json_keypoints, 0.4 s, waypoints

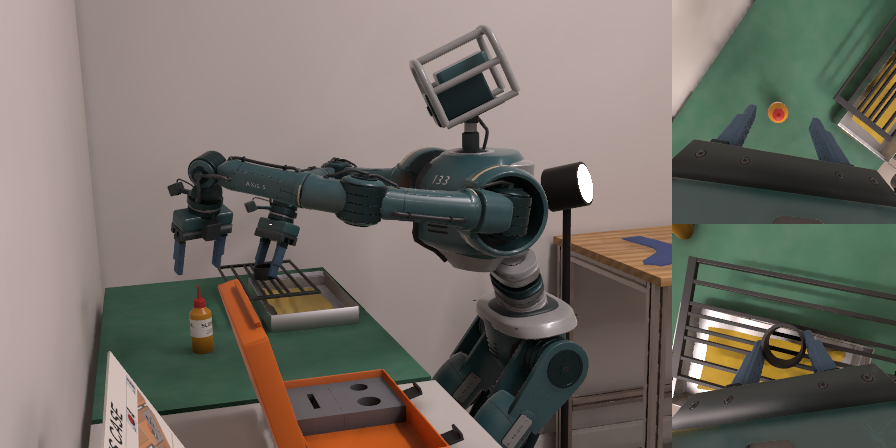R 472 -201 90, 37 18 -91, 45 -89 0, 53. L 643 70 182, 14 -31 -94, -91 -42 0, 75. Base. Camera 729 1754 569, -21 -96 -19, -97 22 -4
{"right": {"points": [427.4, -222.7, 199.6, 455.5, -168.1, 90.2, 488.2, -233.3, 90.4]}, "left": {"points": [626.2, 107.2, 294.8, 600.0, 50.5, 182.0, 685.9, 90.2, 181.7]}, "base": [0.0, 0.0, 0.000]}

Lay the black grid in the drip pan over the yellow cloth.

{"right": {"points": [376.4, -225.6, 196.0, 406.2, -175.9, 86.2, 433.6, -233.2, 86.1]}, "left": {"points": [626.1, 107.1, 296.2, 600.1, 50.3, 183.3, 686.0, 90.0, 183.2]}, "base": [0.0, 0.1, 0.000]}
